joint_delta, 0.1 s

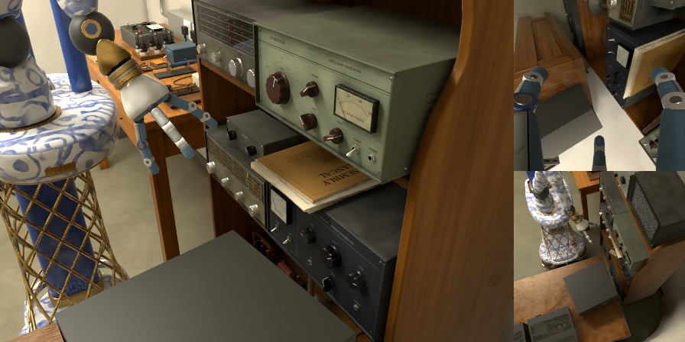R joints -50 14 -21 141 -52 -16 35, 412 246 227, 42 41 -81, 49 65 58, 142, tips 0 -82 147, 71 41 147, -71 41 147. Torso joints 587. Camera 1143 2 608, -76 41 -50, 49 87 -3

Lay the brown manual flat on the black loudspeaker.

R628587553436310374695500t500500500i500500500m500500500
